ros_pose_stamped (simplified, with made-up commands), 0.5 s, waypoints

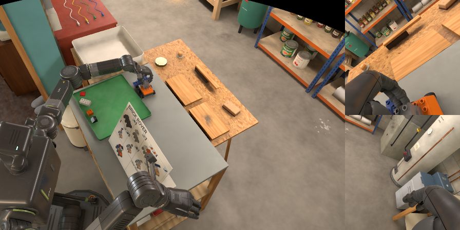R 604 -172 446, 0 0 -100, 100 0 0, 96, tips 15 -12 123, 21 106 124, 4 106 125, -13 107 122, -28 104 102. L 467 691 97, 0 -1 -100, -84 -54 1, 25, tips 11 -26 124, 22 -65 125, 7 -67 125, -10 -43 55, -22 -42 51. Base. Camera 531 -422 1298, 6 58 -81, 100 -3 6
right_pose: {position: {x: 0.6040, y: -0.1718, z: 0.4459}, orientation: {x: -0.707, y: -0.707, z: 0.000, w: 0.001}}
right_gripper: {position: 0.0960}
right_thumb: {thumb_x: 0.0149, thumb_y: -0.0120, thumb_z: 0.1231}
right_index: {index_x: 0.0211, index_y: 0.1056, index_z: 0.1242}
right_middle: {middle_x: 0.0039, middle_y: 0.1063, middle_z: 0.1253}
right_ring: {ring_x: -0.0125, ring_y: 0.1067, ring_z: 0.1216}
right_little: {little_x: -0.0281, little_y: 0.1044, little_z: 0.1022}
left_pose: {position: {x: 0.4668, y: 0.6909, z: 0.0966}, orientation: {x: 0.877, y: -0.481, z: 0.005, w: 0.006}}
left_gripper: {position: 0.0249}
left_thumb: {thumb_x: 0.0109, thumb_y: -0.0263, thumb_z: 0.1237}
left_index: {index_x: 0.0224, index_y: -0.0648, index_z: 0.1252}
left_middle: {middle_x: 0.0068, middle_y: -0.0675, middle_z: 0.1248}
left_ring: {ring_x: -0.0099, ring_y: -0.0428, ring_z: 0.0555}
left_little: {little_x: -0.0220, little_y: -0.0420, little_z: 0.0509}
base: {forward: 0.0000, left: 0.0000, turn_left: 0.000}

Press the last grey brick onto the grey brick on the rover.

right_pose: {position: {x: 0.6035, y: -0.1714, z: 0.4461}, orientation: {x: -0.707, y: -0.707, z: 0.001, w: 0.000}}
left_pose: {position: {x: 0.4667, y: 0.6908, z: 0.1143}, orientation: {x: 0.874, y: -0.486, z: 0.005, w: 0.004}}
left_gripper: {position: 0.0105}
left_thumb: {thumb_x: 0.0195, thumb_y: -0.0683, thumb_z: 0.1037}
left_index: {index_x: 0.0204, index_y: -0.0423, index_z: 0.1164}
left_middle: {middle_x: 0.0054, middle_y: -0.0463, middle_z: 0.1157}
left_ring: {ring_x: -0.0102, ring_y: -0.0422, ring_z: 0.0560}
left_little: {little_x: -0.0214, little_y: -0.0415, little_z: 0.0513}
base: {forward: 0.0004, left: -0.0003, turn_left: 0.000}
